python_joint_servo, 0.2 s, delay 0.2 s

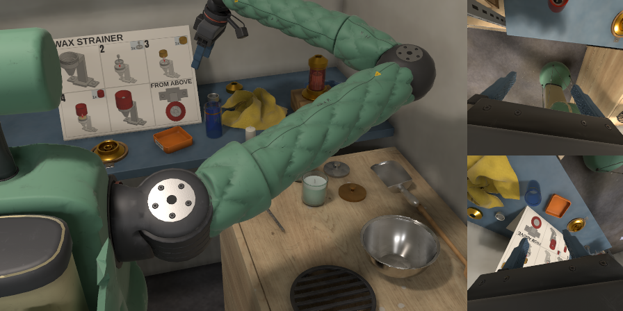R joints 117 65 -101 110 -67 77 -20, 722 -321 254, 16 35 -92, -91 42 0, 68. L joints 131 68 -98 136 123 -100 70, 459 279 301, 0 0 -100, 0 -100 0, 110. Torso joints 604. Base. Camera -598 -292 829, 82 -7 -56, -10 -99 -4
right.servo_j([2.042, 1.133, -1.767, 1.921, -1.176, 1.346, -0.350])
right.gripper.move(0.068)
left.servo_j([2.286, 1.179, -1.703, 2.373, 2.139, -1.739, 1.224])
left.gripper.move(0.110)
torso.move(0.604)
base.move(0.000, 0.000, 0.000)

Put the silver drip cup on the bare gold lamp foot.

right.servo_j([1.960, 1.106, -1.811, 1.785, -1.220, 1.257, -0.423])
right.gripper.move(0.066)
left.servo_j([2.287, 1.180, -1.703, 2.374, 2.140, -1.739, 1.225])
